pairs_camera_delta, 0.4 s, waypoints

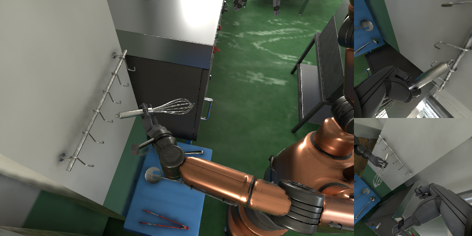R 204 -280 572, 0 49 87, -97 -20 12, 81, tips 13 -10 103, 18 89 104, 3 90 105, -11 90 102. L -106 -33 706, -33 -94 13, 22 -21 -95, 0, tips 12 -32 103, 19 -43 105, 4 -42 103, -10 -46 100. Camera 2175, 0 -49 -87

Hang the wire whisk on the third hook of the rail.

R: position x=+0 y=-1 z=+0 | L: position x=-18 y=-2 z=+11 rotation rx=-0.5 ry=+7.2 rz=-6.2 thumb thumb_x=+4 thumb_y=-11 thumb_z=-3 index index_x=-2 index_y=+13 index_z=-6 middle middle_x=+0 middle_y=+0 middle_z=+0 ring ring_x=+0 ring_y=+0 ring_z=+0
